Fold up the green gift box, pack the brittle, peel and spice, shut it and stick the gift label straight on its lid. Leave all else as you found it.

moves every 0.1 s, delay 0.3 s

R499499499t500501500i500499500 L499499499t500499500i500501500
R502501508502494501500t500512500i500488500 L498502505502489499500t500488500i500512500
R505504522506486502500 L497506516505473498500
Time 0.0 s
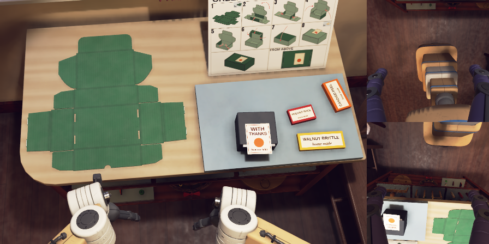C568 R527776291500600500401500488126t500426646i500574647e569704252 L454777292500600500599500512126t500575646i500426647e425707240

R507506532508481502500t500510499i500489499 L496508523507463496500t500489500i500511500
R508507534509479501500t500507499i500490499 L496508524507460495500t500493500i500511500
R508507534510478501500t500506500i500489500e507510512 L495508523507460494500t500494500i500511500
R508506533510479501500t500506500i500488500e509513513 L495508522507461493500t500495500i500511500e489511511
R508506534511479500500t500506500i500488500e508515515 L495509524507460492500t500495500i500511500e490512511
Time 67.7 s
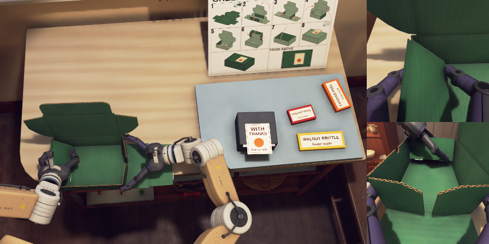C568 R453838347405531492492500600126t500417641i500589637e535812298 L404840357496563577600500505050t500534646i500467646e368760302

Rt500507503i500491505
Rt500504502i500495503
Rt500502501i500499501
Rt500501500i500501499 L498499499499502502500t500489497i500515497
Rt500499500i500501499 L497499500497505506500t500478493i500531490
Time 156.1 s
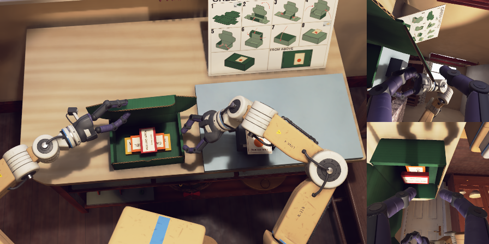C568 R506812360435576494510500400036t500474646i500526646e589763322 L458785370583512554497404527036t500526646i500474647e359784296

R518489512519481498500 L481500497510503516500
R508489510527474495500 L487503502516505521500
R501490507528472494500e482475496 L489504503517506522500
R499490506530471493500 L489504504517506523500
R499490505530472493500 L490505504516507522500
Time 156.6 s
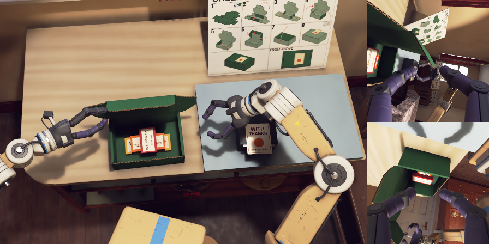C568 R521806369434575494530519406036t500474646i500526646e592759318 L444784365581523553514403521036t500526646i500474647e352780285

R499491506529472493500 L490505504516508522500
R499491506529472494500e493491496 L490504504516509522500
R499491505529472494500e499497498 L490503504515510522500e508483503
R500491505529472494500e501499498 L491504504514510522500e509482503
R500491505529472494500e503499497 L490504504514511521500
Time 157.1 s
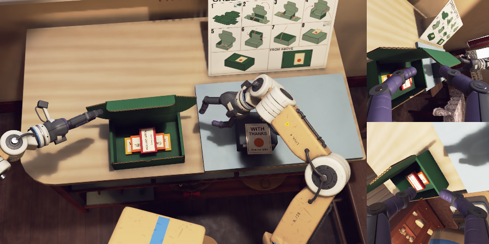C568 R521802373444583505574553457036t500474646i500526646e585748314 L438787367575540552554417487036t500526646i500474647e354773285

R499491505529472494500e506501497 L490504504514512521500
R499491505529472494500e507502497 L490504504513513521500
R500492505529472494500e509505498 L490504503512513521500
R500492505529472494500e510505498 L490504504512514521500
R500492505528472494500 L490504504512515521500
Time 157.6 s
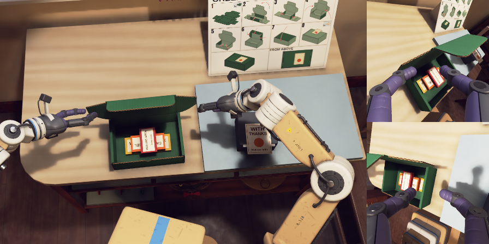C568 R520797377446581521582547531036t500474646i500526646e587747311 L432791370567556550575452454036t500526646i500474647e358765286

R496498508526475495500 L494508505510514519500
R488509511520481496500 L500512508508512515500
R487511509513487497500 L502512508506508511500
R493505504 L501505504503503505500
hold
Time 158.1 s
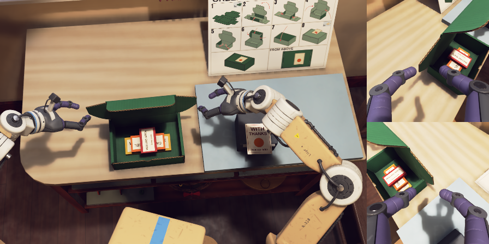C568 R518795382440573533555509583036t500474646i500526646e592749309 L427795373556569546569492428036t500526646i500474647e364757288

L501498498500500500500
hold
R498502500501500500500t500505500i500496500 L502502500501500501500t500495500i500505500
R493506503502499498500 L505506502502499502500
R489508504503499498500t500505500i500496500 L508509504502499502500t500495500i500505500
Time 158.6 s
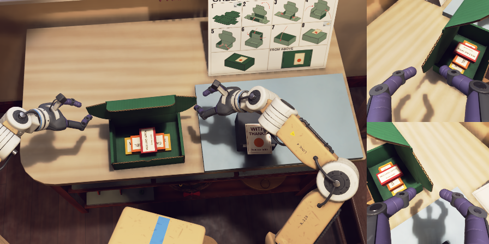C568 R516798384439572533549501587036t500474646i500526646e591750312 L428798375553571545565499424036t500526646i500474647e367756291

R489509505502500499500t500505500i500496500 L508510505t500495500i500505500
R490510504t500505500i500496500 L508510506t500495500i500505500
R490510504t500505500i500496500 L508510506t500495500i500505500
R493508503t500505500i500496500 L506507504t500495500i500505500
R497502501t500505500i500496500 Lt500495500i500505500
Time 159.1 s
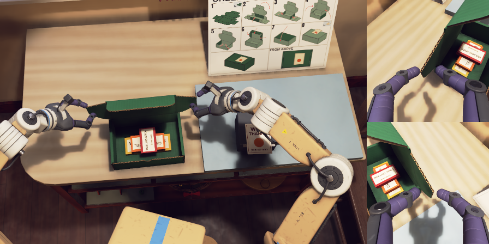C568 R511802386440572535548497588024t500481646i500521646e588751314 L431803378551572547566503425022t500519646i500480647e369757293

Rt500505500i500496500 Lt500495500i500505500
Rt500505500i500496500 Lt500495500i500505500
Rt500505500i500496500 Lt500495500i500505500
R500499499t500505500i500496500 Lt500495500i500506500
Rt500505500i500496501 Lt500498499i500505498
